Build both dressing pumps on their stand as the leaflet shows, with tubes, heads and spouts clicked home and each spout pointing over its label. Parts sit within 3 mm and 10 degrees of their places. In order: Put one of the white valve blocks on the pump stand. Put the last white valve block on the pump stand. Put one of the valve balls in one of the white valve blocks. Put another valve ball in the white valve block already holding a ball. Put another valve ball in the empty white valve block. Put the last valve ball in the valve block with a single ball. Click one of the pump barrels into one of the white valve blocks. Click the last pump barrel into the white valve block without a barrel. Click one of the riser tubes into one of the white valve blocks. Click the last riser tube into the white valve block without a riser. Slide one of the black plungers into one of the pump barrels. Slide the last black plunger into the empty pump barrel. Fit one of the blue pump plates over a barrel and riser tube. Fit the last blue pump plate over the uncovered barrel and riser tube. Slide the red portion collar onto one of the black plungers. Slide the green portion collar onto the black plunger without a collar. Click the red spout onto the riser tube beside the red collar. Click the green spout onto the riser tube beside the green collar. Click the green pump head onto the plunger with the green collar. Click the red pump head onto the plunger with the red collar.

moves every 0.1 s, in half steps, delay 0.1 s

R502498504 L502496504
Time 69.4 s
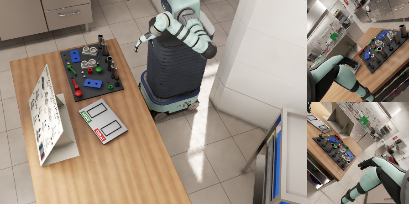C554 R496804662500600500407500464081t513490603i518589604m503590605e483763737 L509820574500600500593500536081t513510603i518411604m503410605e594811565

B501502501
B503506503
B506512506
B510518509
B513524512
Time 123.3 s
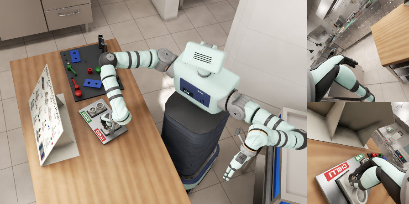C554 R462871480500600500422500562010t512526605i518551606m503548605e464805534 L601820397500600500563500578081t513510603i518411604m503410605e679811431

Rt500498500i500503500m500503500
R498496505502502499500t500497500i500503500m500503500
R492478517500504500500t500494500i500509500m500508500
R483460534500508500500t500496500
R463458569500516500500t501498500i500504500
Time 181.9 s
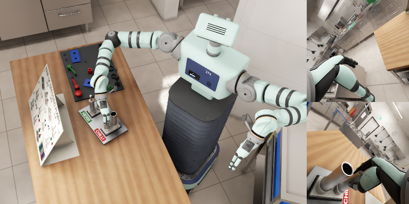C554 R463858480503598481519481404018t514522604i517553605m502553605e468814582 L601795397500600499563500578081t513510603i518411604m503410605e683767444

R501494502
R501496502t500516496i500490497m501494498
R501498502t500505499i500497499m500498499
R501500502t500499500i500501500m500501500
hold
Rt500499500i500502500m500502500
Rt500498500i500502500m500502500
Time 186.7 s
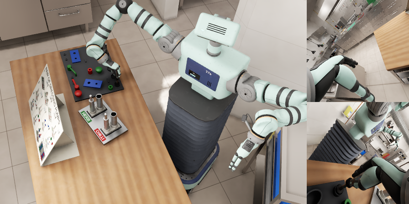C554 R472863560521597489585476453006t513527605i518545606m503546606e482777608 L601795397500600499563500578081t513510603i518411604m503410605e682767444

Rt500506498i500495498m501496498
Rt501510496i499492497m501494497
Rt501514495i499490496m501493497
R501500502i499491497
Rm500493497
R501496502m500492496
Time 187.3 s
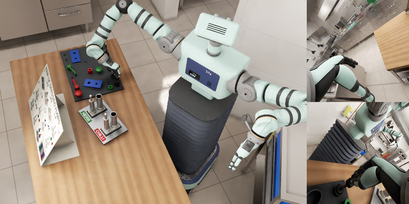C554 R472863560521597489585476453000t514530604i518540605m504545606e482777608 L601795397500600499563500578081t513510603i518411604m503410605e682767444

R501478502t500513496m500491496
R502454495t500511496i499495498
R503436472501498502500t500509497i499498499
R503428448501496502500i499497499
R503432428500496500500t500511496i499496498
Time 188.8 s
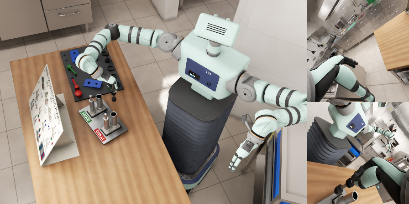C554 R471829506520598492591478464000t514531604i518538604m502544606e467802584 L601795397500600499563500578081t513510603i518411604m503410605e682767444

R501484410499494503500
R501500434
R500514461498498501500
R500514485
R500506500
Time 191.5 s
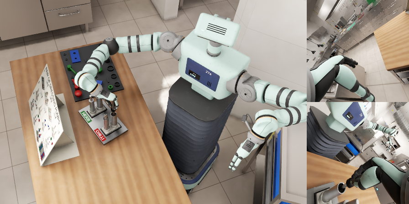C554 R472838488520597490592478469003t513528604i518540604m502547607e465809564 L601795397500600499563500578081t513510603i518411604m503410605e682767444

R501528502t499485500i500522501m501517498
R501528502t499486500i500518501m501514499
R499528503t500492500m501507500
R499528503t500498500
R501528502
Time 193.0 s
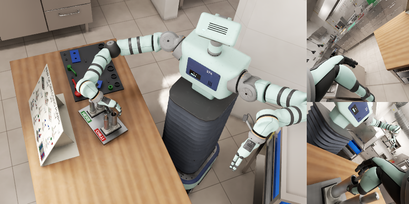C554 R472851488520597489592477469040t513513605i518566605m503566605e466815564 L602795397500600499563500578081t513510603i518411604m503410605e682767444

hold
hold
R501478502m500501500
R499448503
R499418512
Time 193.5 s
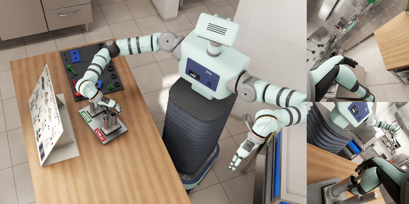C554 R471851488520597489592477469040t513513605i518566605m503565605e466814564 L601795397500600499563500578081t513510603i518411604m503410605e683767444

R498404529
R493426571
R486458614502500499500
R484480633
R481488636
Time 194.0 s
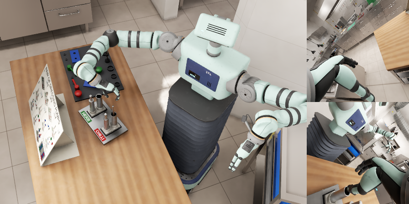C554 R469831502520597489592478469040t513513605i518566605m503566605e465803577 L601795397500600500563500578081t513510603i518411604m503410605e683767444

R481492636
R482494634504498498500
R484496633
R484498635504500498500
R484498635
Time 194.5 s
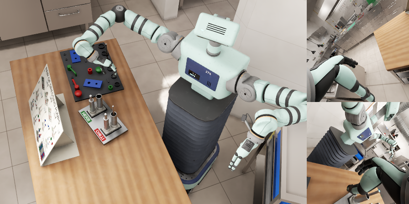C554 R464829538520597490592477469040t513513605i518566605m503566605e477784603 L601795397500600499563500578081t513510603i518411604m503410605e682767444

R484500635
R483504635504498498500
R483506635
R483510635
R483514635
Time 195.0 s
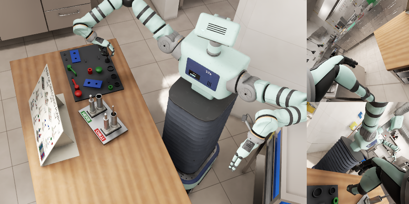C554 R459830571522597491592476468040t513513605i518566605m503566605e488764606 L601795397500600499563500578081t513510603i518411604m503410605e682767444

R483522631
R486530619504498500500
R492536583
R497540546
R499526522
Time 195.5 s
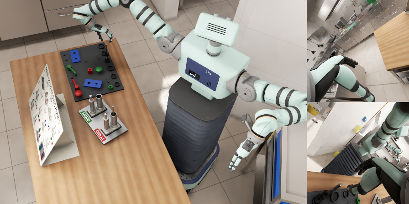C554 R454837605522597492592476468040t513513605i518566605m503566605e486768607 L601795397500600499563500578081t513510603i518411604m503410605e682767444

R501508508
hold
R504498500500500500500
R503496501
hold
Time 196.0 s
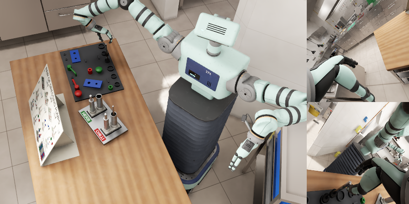C554 R454841608522597493592477468040t513513605i518566605m503566605e485771608 L601795397500600499563500578081t513510603i518411604m503410605e682767444

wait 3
R504496498
hold
hold
R503498501
hold
hold
R503506501t500505500i500495500m500495500
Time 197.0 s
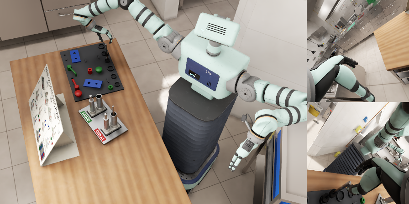C554 R454841607522597493592477468040t513513605i518566605m503566605e485771608 L601795397500600499563500578081t513510603i518411604m503410605e682767444

R500516500
R500530500t500505500m500495500
R503544501t500505500i500496500m500495500
R503550501t500504500i500496500m500495500
R501552502t500504500i500496500m500495500
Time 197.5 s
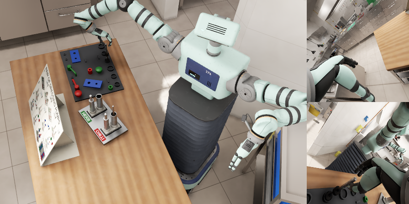C554 R454848607522597493592476468030t513518605i518560605m503560605e483775609 L601795397500600499563500578081t513510603i518411604m503410605e682767444

R501552502t500505500i500496500m500495500
R503548501i500496500m500495500
R503534501t500505500i500496500m500495500
R503518501t500504500i500496500m500495500
Rt500505500i500496500m500495500
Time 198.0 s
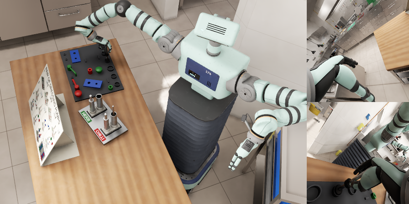C554 R454862607522597492592476468016t513524605i518554605m503552605e481785610 L601795397500600499563500578081t513510603i518411604m503410605e682767444

R503500501t500505500i500496500m500495500
Rt499505500i500495500m500495500
Rt499500500i500495500m500494500
Ri500495500
Ri500495500m500500499
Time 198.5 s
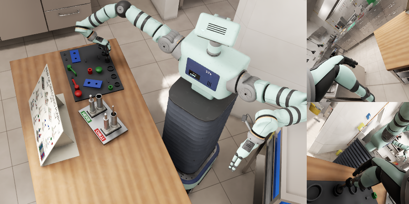C554 R454863607522597493592477468005t513529605i518548605m503546606e481785610 L601795397500600499563500578081t513510603i518411604m503410605e682767444

Rt500503499m501498499
Rt501508497i499497498m501496498
Rt501513496i499495497m501494498
R502496499t501515495i499494496m500493497
R502476499
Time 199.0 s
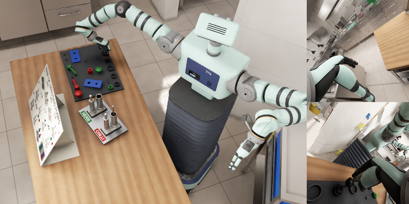C554 R454863607522597493592477468002t513530604i518544605m504545606e481785610 L601795397500600499563500578081t513510603i518411604m503410605e682767444

R500454491t500511497i499495498
R502442462t500509497i499497499m501494497
R501442429
R499446410t500511496i500495498
R498452404t500512496i500494498m501493497
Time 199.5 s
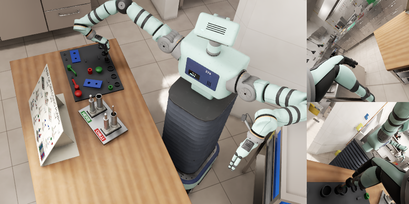C554 R454854601522597493592477469001t514531604i517544605m503544606e482777609 L601795397500600499563500578081t513510603i518411604m503410605e682767444

R499456402498500501500t499513495i500493497m501493496
R499458402m501492496
R498460400
R498462400498502501500i499495498
R498464400
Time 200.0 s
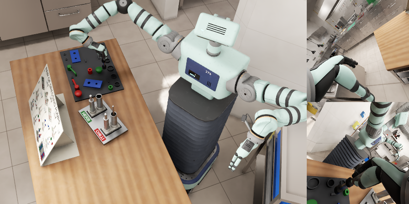C554 R453841572522597493592477469000t514531604i518543604m504545606e481777607 L601795397500600499563500578081t513510603i518411604m503410605e682767444

R497464398
R497466398
R497468398498500501500
R497470396
R497470396
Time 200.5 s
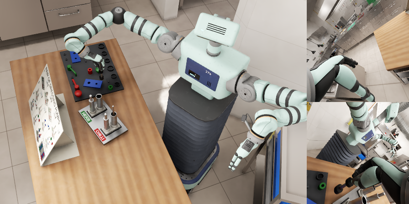C554 R452833547521598493592478469001t514531604i518544604m504545606e473790599 L601795397500600499563500578081t513510603i518411604m503410605e682767444

R497474398
R500482403499502503500
R499498426
R499512454m500491495
R502512479
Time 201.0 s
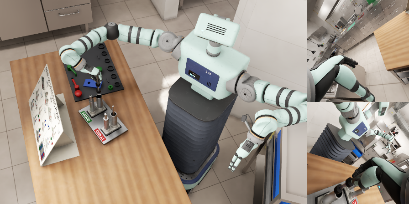C554 R450828518520598494592479468001t514531604i518544604m504545606e466799580 L601795397500600499563500578081t513510603i518411604m503410605e682767444

R503504497500500500500
hold
hold
hold
R501500502497500497500
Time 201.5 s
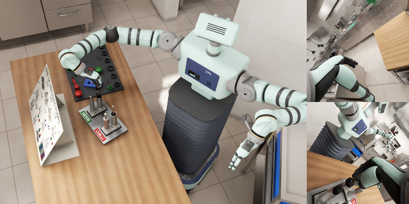C554 R450830515520598494592479468000t514531604i518544604m504545606e465800577 L601795397500600499563500578081t513510603i518411604m503410605e683767444

R502502504496500495500
R502506504
R501508502
R503512501
R503514501
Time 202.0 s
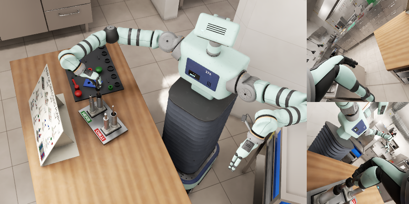C554 R450832515522597492592476469000t514531604i518544604m504545606e465801577 L601795397500600499563500578081t513510603i518411604m503410605e683767444

R503510501
hold
hold
hold
R499510503501500497500t499506498i500498499m500495498
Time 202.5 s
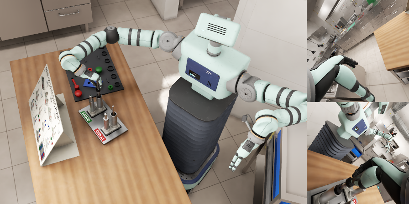C554 R451833515522597492592477469000t514531604i518544604m504545606e465802577 L601795397500600499563500578081t513510603i518411604m503410605e682767444

R501516502t500499500i500499500m500499500
R501522502i500501500m500501500
R501528502t500499500i500502500m500502500
R499532503t500498500i500503500m500502500
R499534503t500497500i500503500m500503500
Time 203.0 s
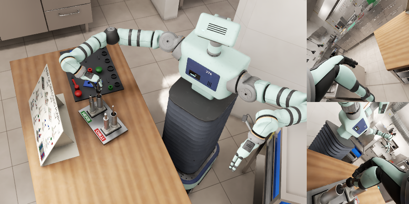C554 R451837515523597492592475469004t514529604i518546605m504547607e465803577 L601795397500600499563500578081t513510603i518411604m503410605e682767444

R499534503t499491500i500510500m501512499
R499534503t499486500i500515500m500518498
R501534502t499485500i500516501m500521497
R501534502t499491500m500516498
R499534503t500496500m500504500
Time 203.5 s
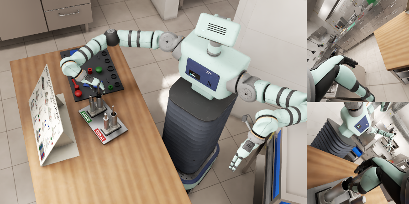C554 R451843515523597492592475469037t513515604i518562605m504566604e466807577 L601795397500600499563500578081t513510603i518411604m503410605e682767444

R499534503t500499500m500497501
R499534503
R499538503
R499538503
R499536503
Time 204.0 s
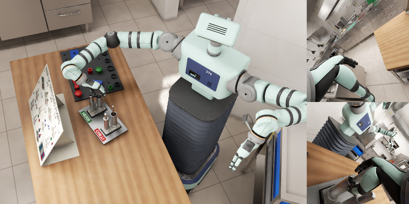C554 R451850515524597492592475469040t513513604i518565606m504566605e466810576 L601795397500600499563500578081t513510603i518411604m503410605e682767444

R499530503
R502526504
Rm499500500
R496500502500500500500
hold
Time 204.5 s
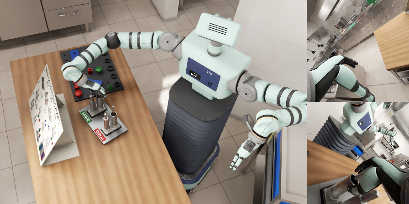C554 R451852515524597491591475469040t513513604i518565606m504566605e466811576 L602795397500600499563500578081t513510603i518411604m503410605e682767444

hold
hold
hold
R502498504i499501499
R501480502t500494500i499507499m500506500
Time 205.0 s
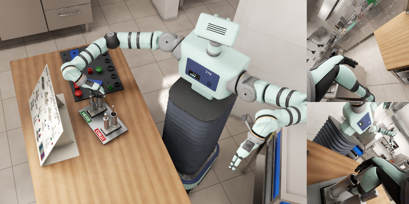C554 R450851515524597491591475469040t513513604i518565606m503566605e466810576 L601795397500600499563500578081t513510603i518411604m503410605e682767444

R501454502t500489500i500512500m500511500
R501420502
R494402505500504500500t500493500
R458418519501522502500i500502500
R419446535502542504500
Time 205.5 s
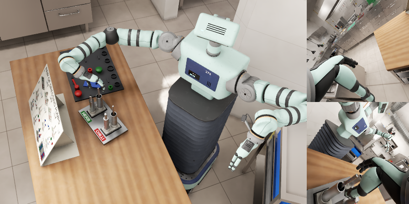C554 R448834516523597491591475465062t513502605i518577606m503576605e465803577 L601795397500600499563500578081t513510603i518411604m503410605e683767444

R399476548502554504500
R394498557502560505500
R398512562505564506500
R406518565507564506500
R417524569507564506500
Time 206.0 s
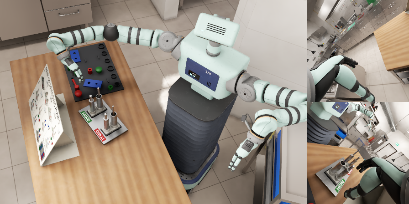C554 R421832529512598484561480423063t512501605i518577605m503577605e465799579 L601795397500600499563500578081t513510603i518411604m503410605e683767444

R426526573506564504500
R434530578506564504500
R442532581508564503500
R449534585508564503500
R457536590508564503500
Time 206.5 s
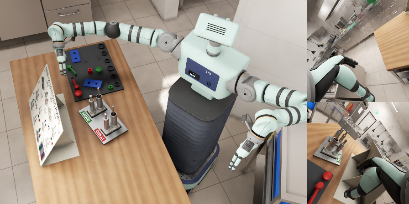C554 R402840550501599486507486401063t513501605i518577605m503577605e468801587 L601795397500600499563500578081t513510603i518411604m503410605e683767444

R470538593507564501500e530514574
R478540596506564499500e538514573
R488542600506564499500
R497542605506562499500
R505544608505562498500
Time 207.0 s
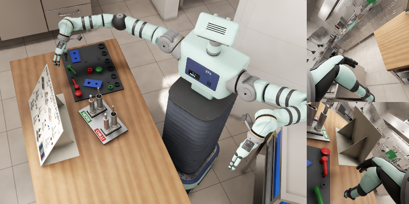C554 R395851576496600493450492414063t513501605i518577605m503577605e476804606 L601795397500600499563500578081t513510603i518411604m503410605e683767444

R513548611505562496500
R521550609505560496500
R527552608505556496500
R534554603505552496500
R533554593503544497500
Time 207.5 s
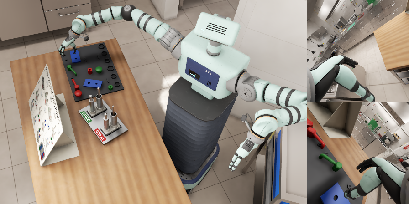C554 R399866606498600499411498454063t513501605i518577605m503577605e488800621 L601795397500600499563500578081t513510603i518411604m503410605e682766444

R524550562501530497500
R514544531501516497500
R505524511
hold
hold
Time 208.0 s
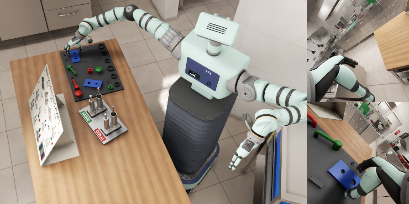C554 R403877617500600500404500472063t513501605i518577605m503577605e491803625 L601795397500600499563500578081t513510603i518411604m503410605e682766444

R502496499
hold
hold
R502504499
R503514497
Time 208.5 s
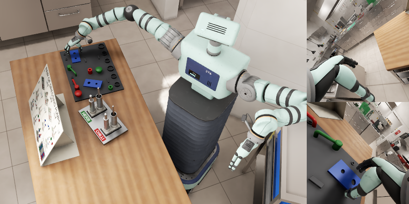C554 R403877617500600500404500472063t513501605i518577605m503577605e491803625 L601795397500600499563500578081t513510603i518411604m503410605e682766444

R503516497
R502514499
R503512501
R503508501
hold
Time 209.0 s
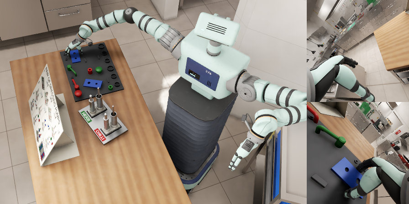C554 R403882617500600500404500472063t513501605i518577605m503576605e491807624 L601795397500600499563500578081t513510603i518411604m503410605e682766444

hold
Rm501501501
hold
Rt500503500i500498500m501497501
Rt500505500i500496500m500495501
Ri500496500m500495500
Rt500505500i500496500m500495500
R503502501t500505500i500495500m500495500
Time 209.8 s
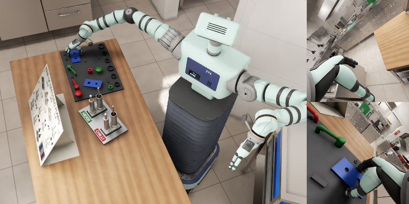C554 R403882617499600500404499472057t513505605i518573605m503575605e491807624 L601795397500600499563500578081t513510603i518411604m503410605e682766444

Rm500495500
Rt500505500i500495500m500495500
Ri500495500m500495500
Rt501500500m500495500
Rt500504500i500498500m500499500
Rt501513499i500493499m500497499
Rt501521497i500488498m500495499
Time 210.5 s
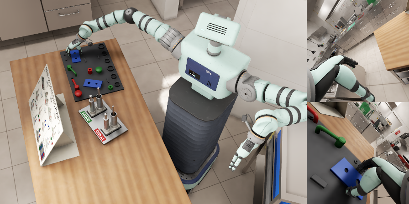C554 R403882617500600500404500472050t513507604i518569605m503569605e491807624 L601795397500600499563500578081t513510603i518411604m503410605e682766444

R503498501t501522497i500487499m500494499
R502476499t501523496i499486498m500492499
R500448491500496500500e504464509
R498426461500482500500e503458503
R497414431500470500500
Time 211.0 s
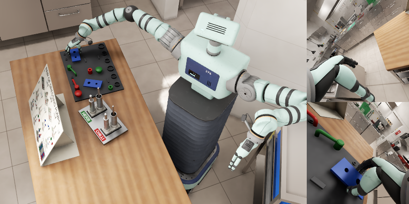C554 R403877616500600500404500470047t512510604i517569605m503569605e491803625 L600795397500600499563500578081t513510603i518411604m503410605e682766444

R500416408500460500500
R504422393498452501500
R506428387497448499500
R511432385499446498500
R517436382499446498500
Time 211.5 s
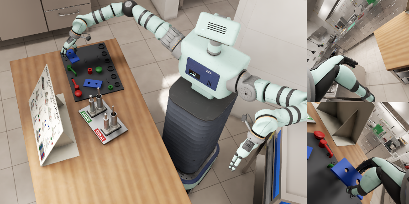C554 R403858594500600500420500441047t512510604i517569605m503569605e488793621 L601795397500600499563500578081t513510603i518411604m503410605e682766444

R526440383497444499500
R533442384497442499500
R540444385497442499500
R547446386497442499500
R553450390499440498500
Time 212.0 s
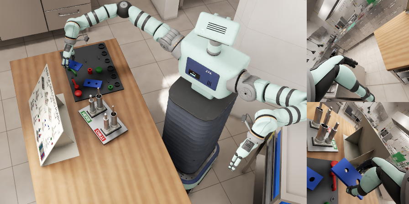C554 R410841559501600500465500406047t512510604i517569605m503569605e481787611 L601795397500600499563500578081t513510603i518411604m503410605e682766444

R560454391499440498500
R567456391499440498500
R575462395499442498500
R582466399499442498500
R585476406499444498500
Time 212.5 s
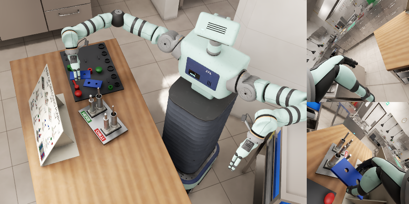C554 R424831532502600501515500401047t512510604i517569605m503569605e472793599 L601795397500600499563500578081t513510603i518411604m503410605e683766444

R583488416499448498500
R563506441499462498500
R538520467499478498500
R517518488
hold
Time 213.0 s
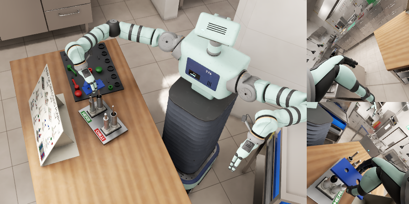C554 R444830510502600502557501418047t512510604i517569605m503569605e467798586 L601795397500600499563500578081t513510603i518411604m503410605e683766444

hold
hold
R503498501
hold
hold
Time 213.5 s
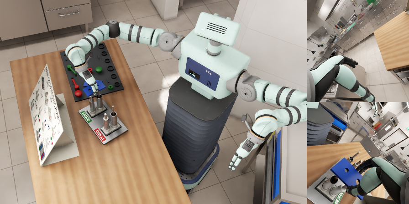C554 R444831510503600502558500418047t512510604i517569605m503569605e467799586 L601795397500600499563500578081t513510603i518411604m503410605e683766444

R503500501496498502500
R503504501495498504500
R503506503e502514504
R503510503e501516502
R501518502e500512500
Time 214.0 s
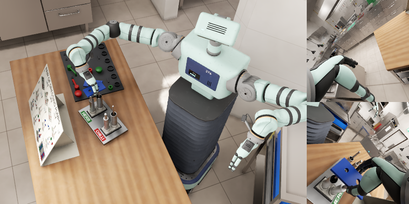C554 R445832510501600500559500419047t512510604i517569605m503569605e468801587 L601795397500600499563500578081t513510603i518411604m503410605e683766444

R501522502
R500524500
R501526502
R501524502
R501520502
